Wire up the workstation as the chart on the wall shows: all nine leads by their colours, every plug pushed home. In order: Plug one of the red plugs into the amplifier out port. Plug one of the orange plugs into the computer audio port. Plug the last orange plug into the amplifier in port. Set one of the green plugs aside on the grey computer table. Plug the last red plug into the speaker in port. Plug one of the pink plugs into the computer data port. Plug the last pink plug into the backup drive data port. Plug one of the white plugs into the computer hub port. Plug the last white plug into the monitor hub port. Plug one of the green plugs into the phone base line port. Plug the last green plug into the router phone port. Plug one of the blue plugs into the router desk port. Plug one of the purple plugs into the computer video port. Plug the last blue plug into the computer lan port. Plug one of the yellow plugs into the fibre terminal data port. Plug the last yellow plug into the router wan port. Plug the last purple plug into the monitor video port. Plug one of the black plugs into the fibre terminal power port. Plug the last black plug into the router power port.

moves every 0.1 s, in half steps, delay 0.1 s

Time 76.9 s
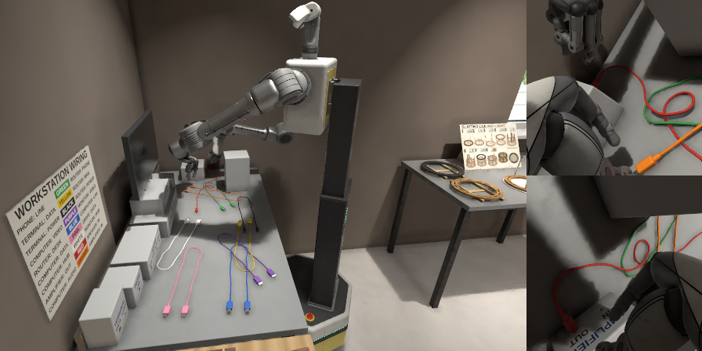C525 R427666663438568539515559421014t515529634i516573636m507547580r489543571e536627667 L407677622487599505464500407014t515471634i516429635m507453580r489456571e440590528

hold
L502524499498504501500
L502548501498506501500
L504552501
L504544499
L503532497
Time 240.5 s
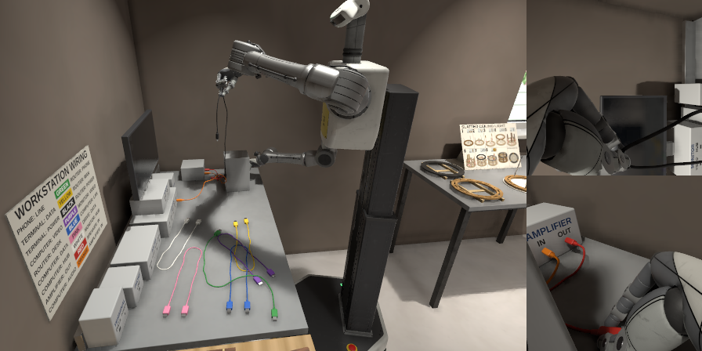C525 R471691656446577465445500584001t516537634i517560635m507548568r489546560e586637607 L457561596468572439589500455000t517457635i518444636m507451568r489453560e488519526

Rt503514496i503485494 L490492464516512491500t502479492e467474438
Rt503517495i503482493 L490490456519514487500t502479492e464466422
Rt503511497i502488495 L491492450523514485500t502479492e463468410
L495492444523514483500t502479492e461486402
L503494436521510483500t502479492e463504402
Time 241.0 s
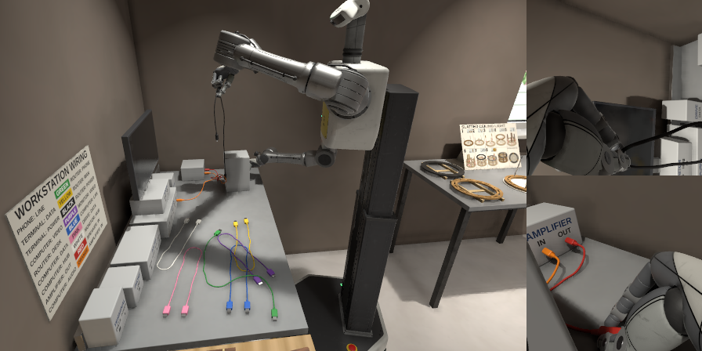C525 R471691656446577465445500584001t516537634i518560635m507548568r489546560e586637607 L454560586470585456583500444000t517457635i518444636m507451568r489453560e479512508

L508496429517504485500t502479492
Rt502513496i502486495 L512500427515500487500t502479492
Rt503511497i502487496 L514504429513498489500t502479492
L516508431511498489500t502479492
Ri502487495 L519510433510498491500t502479492
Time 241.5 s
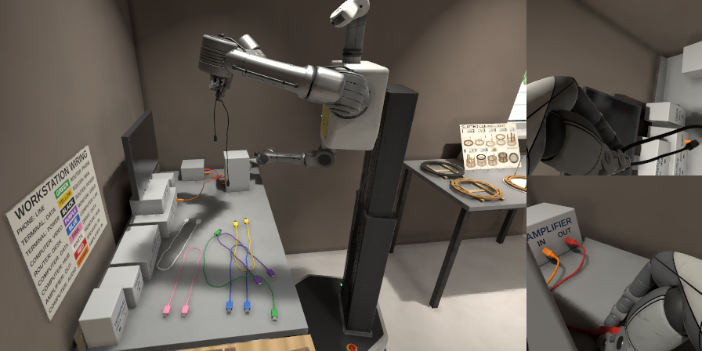C525 R471691656446577465445500584001t516537634i518560636m507548568r489546560e586637607 L458561567480594472581500441000t517457635i518444636m507451568r489453560e471515478

L519510433508500494500t502479492
L521512433506500494500t502479492e498510432
L521512439t502479492
L519512445502498496500t502479492
L516508457t502479492
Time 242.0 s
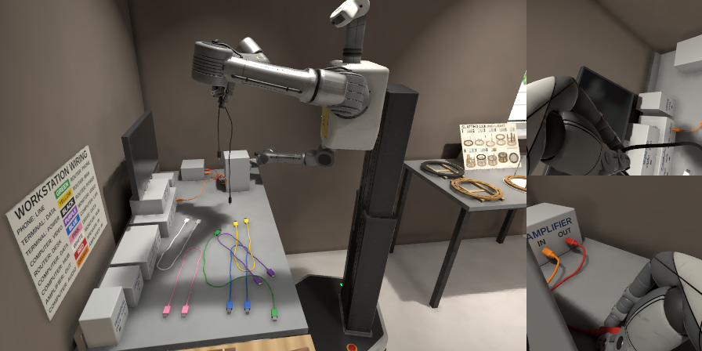C525 R471691656446577465445500584001t516537634i518560635m507548568r489546560e586637607 L462564552483596477581500441000t517457635i518444636m507451568r489453560e470518462

L512506467t502479492
L509504480t502479492
Lt502479492
Lt502479492
Lt502479492
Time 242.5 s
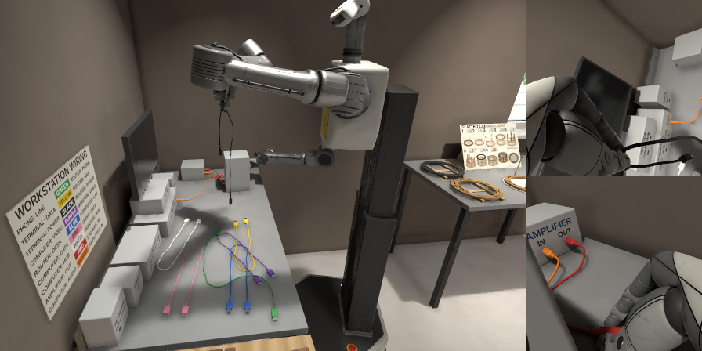C525 R471691656446577465445500584001t516537634i518560635m507548568r489546560e586637607 L464566546484596478581500442000t517457635i518444636m507451568r489453560e470520456

Lt502479492
Lt502479492
Lt502479492
Lt502479492
Lt502479492
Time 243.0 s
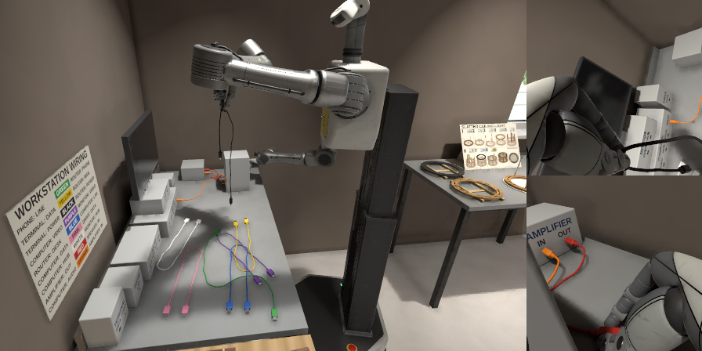C525 R471691656446577465445500584001t516537634i518560635m507548568r489546560e586637607 L464566546484596477581500442000t517457635i518444636m507451568r489453560e470520456

Lt502479492
Lt502479492
Lt502479492
Lt502479492
Lt502479492
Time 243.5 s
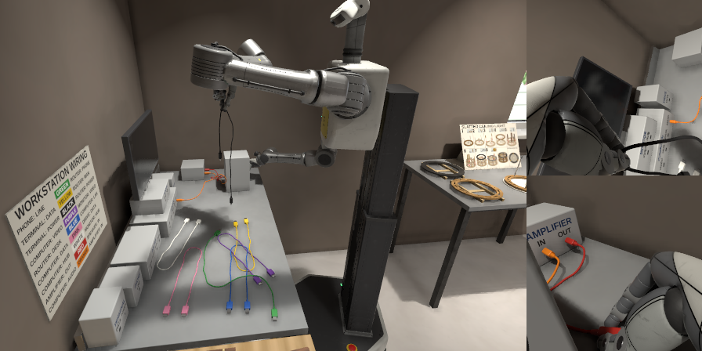C525 R471691656446577465445500584001t516537634i518560635m507548568r489546560e586637607 L464566546484596477581500442000t517457635i518444636m507451568r489453560e470520456

Lt502479492
Lt502479492
Lt502479492
Lt502479492
Lt502479492
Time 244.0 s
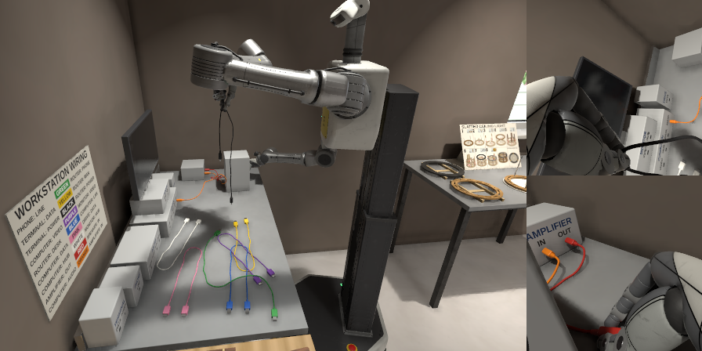C525 R471691656446577465445500584001t516537634i518560635m507548568r489546560e586637607 L464566546484596477581500442000t517457635i518444636m507451568r489453560e470520456

Lt502479492
Lt502479492
Lt502479492
Lt502479492
Lt502479492
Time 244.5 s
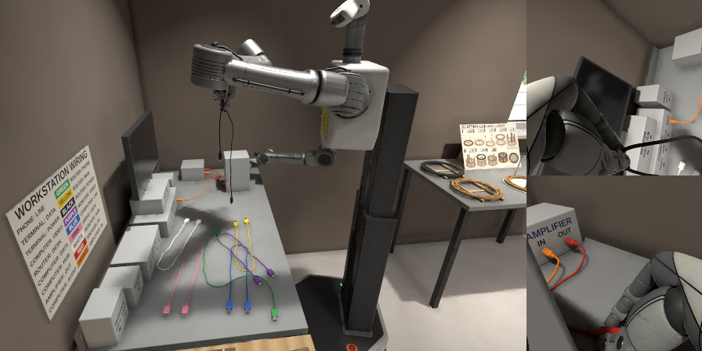C525 R471691656446577465445500584001t516537634i518560635m507548568r489546560e586637607 L464566546484596477581500442000t517457635i518444636m507451568r489453560e470520456

L506510500t502479492
L512530503502500500500t502479492
L519552511502500498500t502479492
L521568519504500498500t502479492
L520574529504502498500t502479492
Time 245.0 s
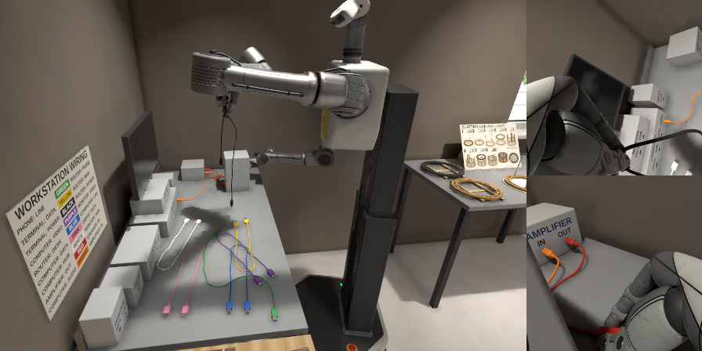C525 R471691656446577465445500584001t516537634i518560635m507548568r489546560e586637607 L467574548485596478581499442000t517457635i518444636m507451568r489453560e469524458

L516574537506502498500t502479492
L508566548506500498500t502479492
Rt501513496i502487495 L501556556506500496500t502479492e496544548
Rt501512496i502488495 L499552562506500496500t502479492e500538548
Rt501512496 L497552564506500498500t502479492e503542552
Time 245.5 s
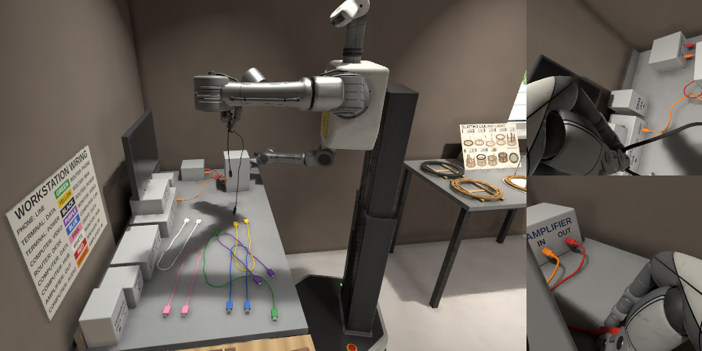C525 R471691656446577465445500584001t516537634i517560635m507548568r489546560e586637607 L469592562489598482581499441000t517457635i518444636m507451568r489453560e468539469

Rt501512496 L503556554506500498500t502479492e504544544
Rt501512497i502488496 L512562537506500500500t502479492
Rt502515496i503486495 L527566511t502479492
Rt502518494i503483493 L537564480t502479492
Rt502520493i503481492 L544558458t502479492
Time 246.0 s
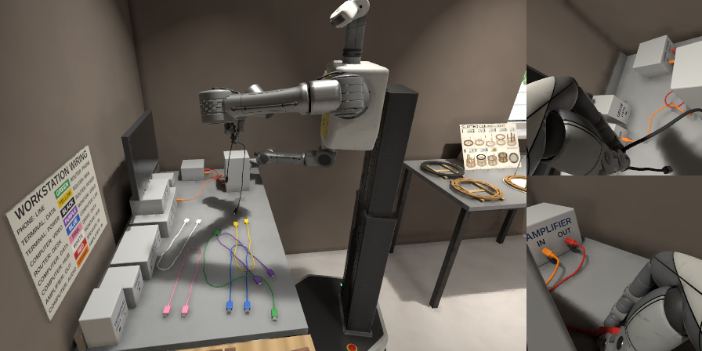C525 R471691656446577465445500584001t516537634i518560635m507548568r489546560e586638607 L472610572490598485581500441000t517457635i518444636m507451568r489453560e469551480

Rt502523492i503478490 L547552447t502479492
Rt502520493i503481492 L547548445t502479492e506538468
Rt501511497i501488496m500501499 L547546443t502479492e506532466
Rt501511497 L545546442t502479492e508536462
Rt501511496 L543546438t502479492e510536459
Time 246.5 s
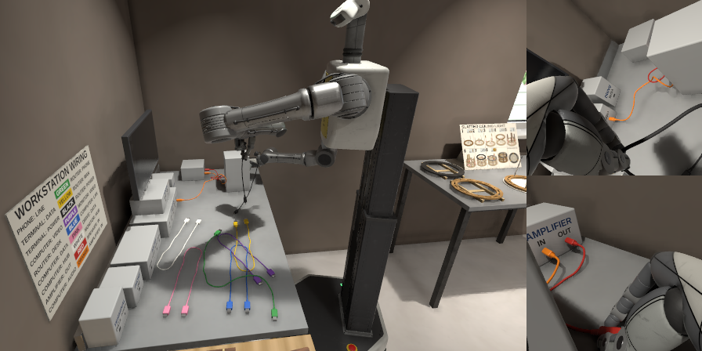C525 R471691656446577465445500584001t516537634i517560636m507549567r489546560e586637607 L485624558489599486581501441000t517457635i518444636m507451568r489453560e471562472

Rt501512496i502488495 L543542436500500498500t502480492e512534457
Rt501512496 L541536432t502480492e511530449
Rt501512496 L538532428500500498500t502480492e515528443
Rt501512497 L538532426t502480493e517528439
Rt501512497 L539540434502500498500t502479493e521532443
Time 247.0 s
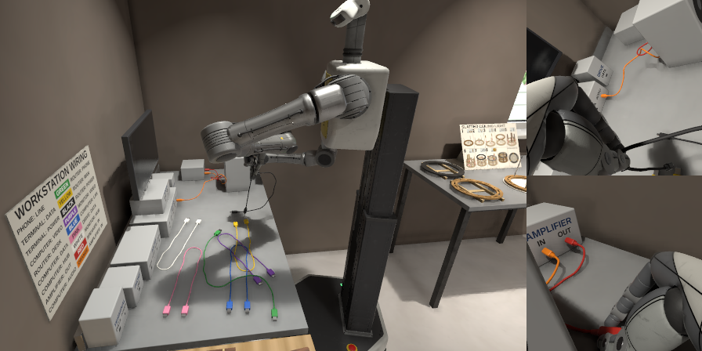C525 R471691656446577465445500584002t516537634i517560635m507549567r489546560e586637607 L495634540490599487581500441000t517457635i518445636m507451568r489453560e474572458

Rt501512497 L535552444504500496500t502479493e525534447
Rt501512497 L525560477506494496500t502480492
Rt501512496 L511564515510484493500t502480492
Rt501512496 L500564544512476491500t502480492e525560527
Rt501512496 L493560556512472491500t502480492e526558537
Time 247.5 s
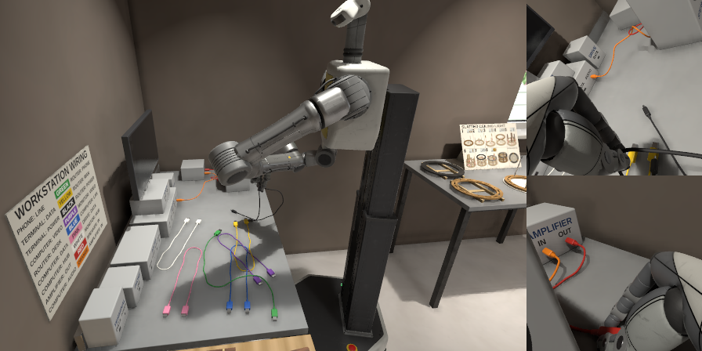C525 R471691655446577465445500584002t516537634i517560635m507549567r489546560e586637607 L502650534496600493585500448000t517457635i518444636m507451568r489453560e481584449

Rt501512497 L493560558514472493500t502480492e530560539
Rt501512497 L493560554514474495500t502479492e532558538
Rt501512497 L493562552512476497500t502479492e534554538
Rt501512496 L493564550512476497500t502479492e536552540
Rt501512496 L493564550512476499500t502479492e538550540
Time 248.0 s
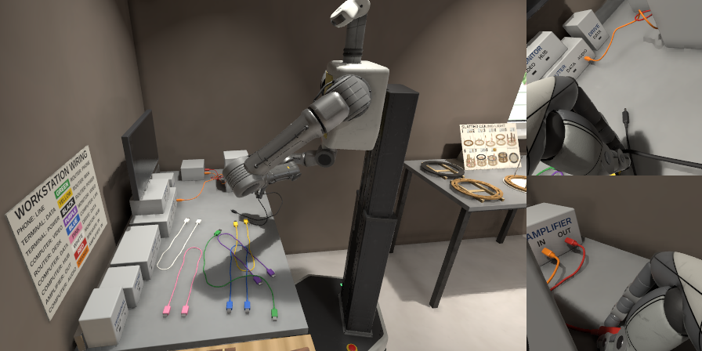C525 R471691656446577465445500584002t516537634i517560635m507549567r489546560e586637607 L499669552502600504596499472000t517457635i518445636m507451568r489453560e491603462

Rt501512496 L493564550512478499500t502479492e540548542
Rt501512497 L492562548510480499500t502479492e538540542
Rt501512497 L494556542510482499500t502479492e536534540
Rt501512497 L494546534508486500500t502479492e530526535
Rt501513495i502487495 L495536526506488502500t502479492e524520529
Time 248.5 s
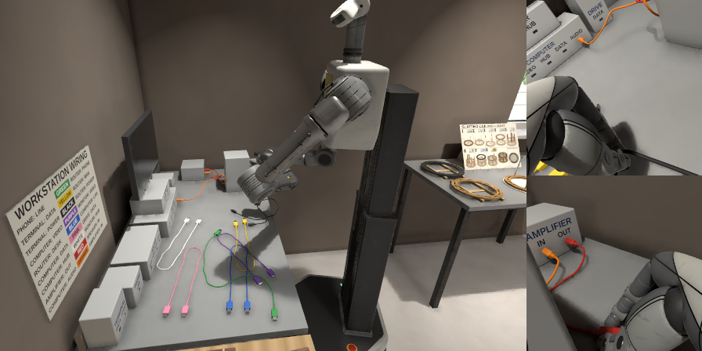C525 R471691656446577465445500584002t516537635i517560635m507549567r489546560e586637607 L497686565502599512599499490000t517457635i518445636m507451568r489453560e501613473

Rt501516495i503484494 L497520516504492502500t502479492e515512519
Rt501519493i503482492 L500506506t502479492
Rt501516495i503484494 Lt502479492
Rt500512497i502489496 Lt502479492
Rt500512497 Lt502479492
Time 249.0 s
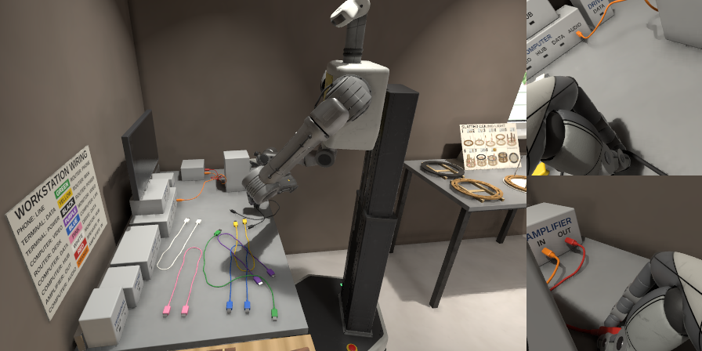C525 R471691656446577465445500584002t516537634i518560635m507549567r489546560e586637607 L497689567501599514600500493000t517457635i518445636m507451568r489453560e503615475

Rt501512496 Lt502479492
Rt500512496 L500498500t502479492
Rt500512496 L498500500t502479492
Rt500512496 Lt502479492
Rt500512496 Lt502479492
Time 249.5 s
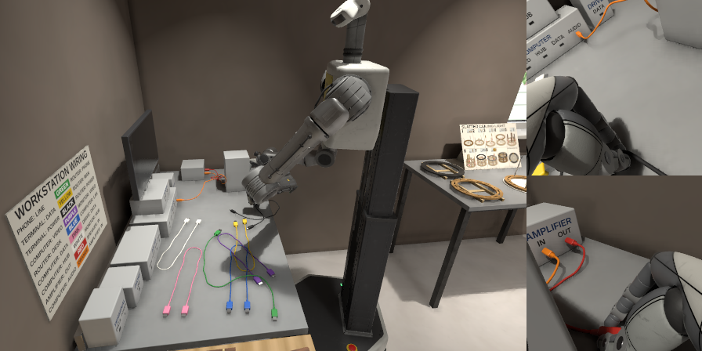C525 R471691656446577465445500584002t516537634i518560635m507549567r489546560e586637607 L496689567501599514600500493000t517457635i518445636m507451568r489453560e503615475

Rt500512496 Lt502479492
Rt500512497 Lt502479492
R504496500t500512497 Lt502480493i503518493
R512488503498500502500t500512497 Lt501489495i502509496m500501503r500501503
R523480511498500504500t500512496 Lt499503498i499495499m500501506r500501505
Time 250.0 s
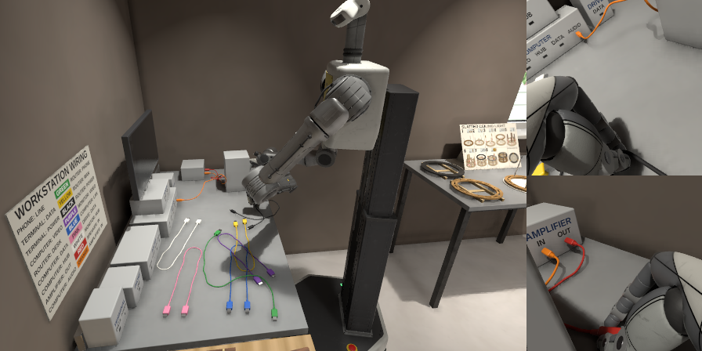C525 R471691656446577465445500584002t516537634i518560635m507549567r489546560e586637607 L496689567501599514600500493000t517457635i519444636m507451568r489453560e503615475

R533476516498500504500t500512496 Lt498512499i497486499m500501511r500504508
R543476520498500504500t500512496 L502494498t497514500i497484500m500501508r500503508
R547480522t500512496 L502480498m500500505r500501505
R547482522t500513496i502487495 L500462500t499504500i499496500m500500502r500500503
R549484521t500512496i502488495 L496440506500504500500e476478499
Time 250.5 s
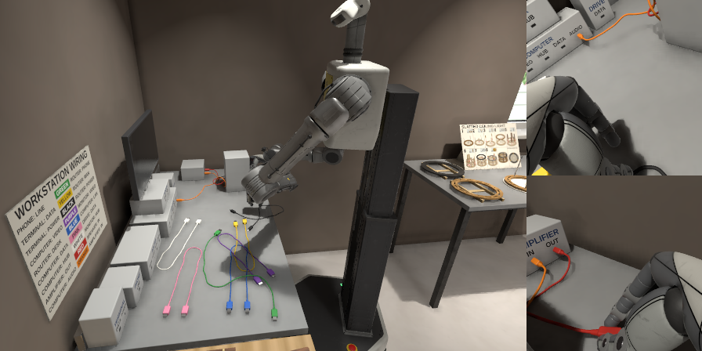C525 R481686661444575464446500584002t516537634i518560635m507549567r489546560e596635611 L497686567501599514600500493013t515470634i516429635m507453579r489457571e503615475

R551486521t500512497i502488496 L493420512500510500500e462464504
R551488521t500512496 L487400523500520500500e450450507
R549488521t500512496 L484388533500528500500t500499500e442438511
R551488521t500512496 L482382539500534500500e441428515
R551490519t500512496 L480386539500536500500e443420515
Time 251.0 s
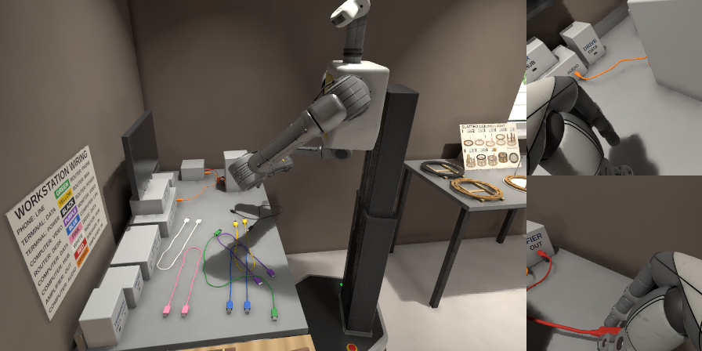C525 R494683668444575464446500584002t516537634i518560636m507549567r489546560e609631617 L493661574503599514597500476013t515470634i516429635m507453580r489457572e492604476

R553492519t500512496 L476388545500538500500e445414519
R553494517t500512496 L473394553500540500500e449410525
R553494517t500512496 L465410568500540500500e460414534
R551494517t500512496 L458428584500540500500e470422546
R549494517t500512496 L451452597502538500500e483434559
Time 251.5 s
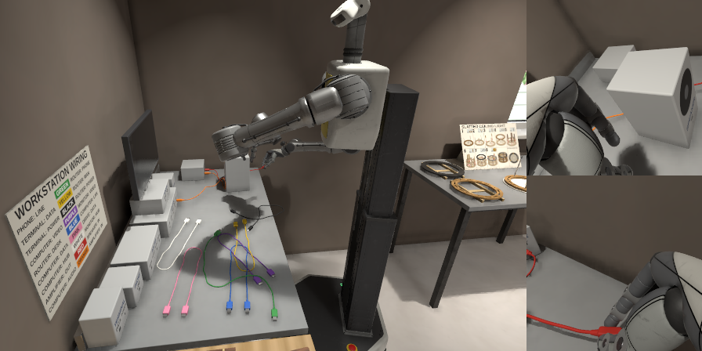C525 R508681673444575464446500584002t516537634i518560636m507549567r489546560e621625622 L485634589508599511582500443013t515470634i516429635m507453580r489457572e478581482

R543496514t500512497i502488495 L449474603502534500500
R535496510t500512497 L449488597502530500500
R526498505t500512497 L456496584504524500500
R514498501t500512496 L465504564504516500500
Rt500513496 L476508543504510502500
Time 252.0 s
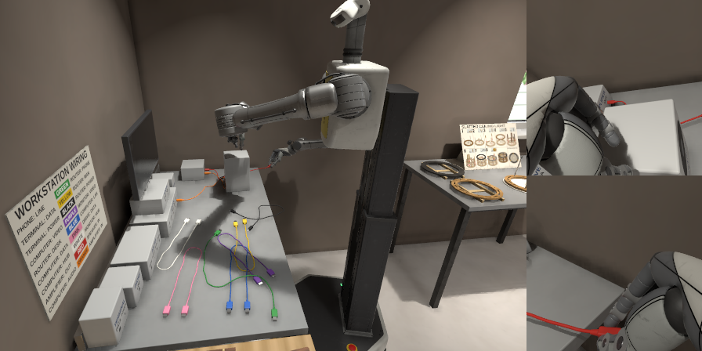C525 R517681676444574464446500584002t516536634i518559635m507549567r489546560e629619625 L472630615512599507562499422013t515470634i516429635m507453580r489457572e477567500

R502496498t500513496 L487506521
Rt500512496
Rt500512496 L502500496502500500500
Rt500512496 L502500496
R502498498t500512496
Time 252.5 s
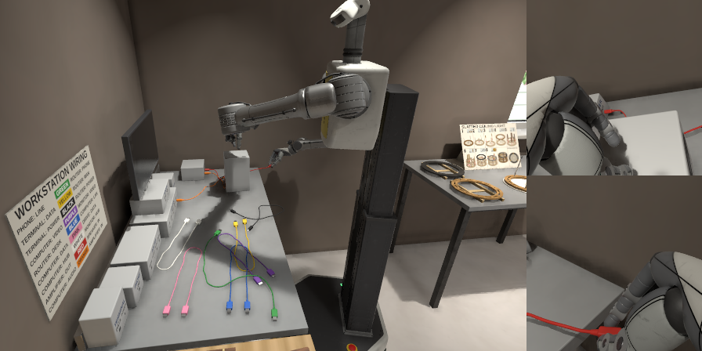C525 R518681676444574464445500584002t516536634i518560635m507549567r489546560e630619625 L470631619512599508559500419013t515470634i516429635m507453580r489457572e479567506

R496500498t500512496i502489496
R476502497500494500500t500510497i501491497
R452506492502486498500t500509497i501492497
R429512490506478494500t500510498i501491497
R417518488507474490500t500511497i502489496
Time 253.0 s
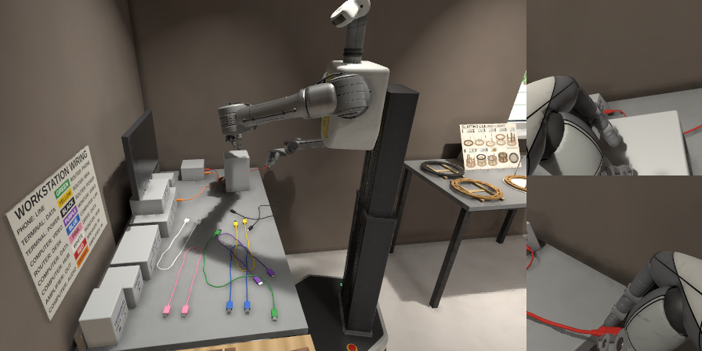C525 R510682675447575461440500580002t516536634i518560635m507549567r489546560e626619629 L470631619511599509559500420013t515470634i516429635m507453580r489457572e479567506

R415526486511472487500t500513497i502488496
R421528486515470485500t500514496i502487495
R439522487519470483500t500515495i502485494
R459512488523472483500t500516494i502484493
R477502489527476481500t500516495
